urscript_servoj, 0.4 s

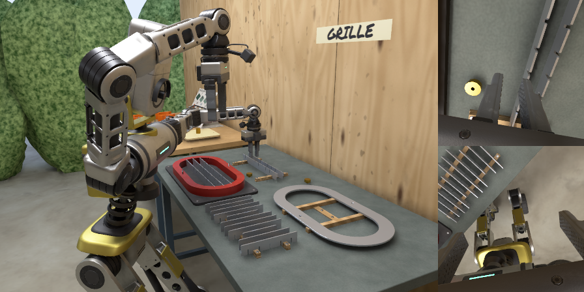R joints 160 28 -115 88 -31 107 -125, 315 -131 424, 0 0 -100, 0 -100 0, 110. L joints 92 94 -90 80 -90 93 110, 323 609 85, 0 -1 -100, 83 55 -1, 21. Torso joints 347. Base. Camera 495 -958 569, -21 94 -27, 98 20 -4
servoj([2.7965, 0.4906, -2.0082, 1.5341, -0.5430, 1.8628, -2.1878]) # right
rq_move(0) # right
servoj([1.6118, 1.6393, -1.5635, 1.3932, -1.5759, 1.6239, 1.9130]) # left
rq_move(207) # left
set_torso([0.347])
set_base([0.000, 0.000, 0.0000])

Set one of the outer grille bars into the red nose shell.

servoj([1.5533, 1.4446, -1.5779, 1.0702, -1.5635, 1.5484, 1.7840]) # left
set_base([0.000, 0.000, -0.0002])
